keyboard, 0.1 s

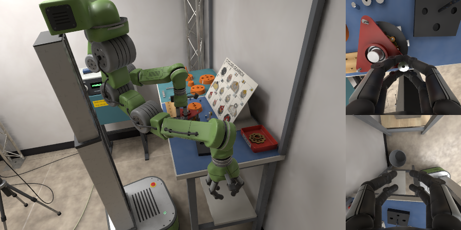R 110 628 454, 10 99 2, -98 10 -15, 25, tips 18 -20 146, 18 21 147, -18 21 147, -18 -20 147. L -18 643 922, 0 100 0, -1 0 -100, 0, tips 19 5 146, 18 -6 147, -18 -5 147, -18 6 147. Base. Camera 759, -6 56 83, 99 11 0

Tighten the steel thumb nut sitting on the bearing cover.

L> e12
